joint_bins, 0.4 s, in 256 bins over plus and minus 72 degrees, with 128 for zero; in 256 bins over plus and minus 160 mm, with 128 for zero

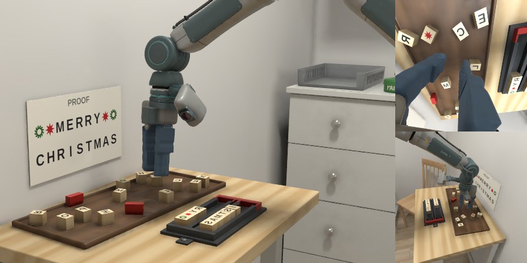R joints -4 44 81 10 55 -63, 667 86 63, -1 15 -99, -88 48 8, 30. Torso joints 120. Camera 58 1133 394, 44 -88 -20, -89 -45 1

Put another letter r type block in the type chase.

136 142 103 135 134 138 86 128
